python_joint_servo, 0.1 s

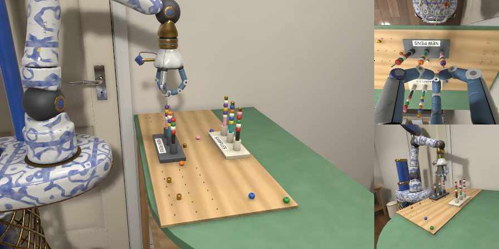R joints -63 6 -62 110 5 67 -61, 426 33 179, 0 -1 -100, 49 87 -1, 10, tips 0 -14 132, 11 7 132, -11 6 132. Torso joints 488. Base. Camera 275 -876 446, 21 90 -37, 97 -22 1
arm.servo_j([-1.106, 0.111, -1.075, 1.914, 0.092, 1.176, -1.057])
arm.gripper.move(0.010)
arm.move_thumb(0.000, -0.014, 0.132)
arm.move_index(0.011, 0.007, 0.132)
arm.move_middle(-0.011, 0.006, 0.132)
torso.move(0.488)
base.move(0.000, 0.000, 0.000)

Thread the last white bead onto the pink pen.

arm.servo_j([-1.141, 0.095, -1.057, 1.918, 0.083, 1.183, -1.002])
arm.gripper.move(0.000)
arm.move_thumb(0.000, -0.011, 0.130)
arm.move_index(0.008, 0.005, 0.129)
arm.move_middle(-0.008, 0.004, 0.129)
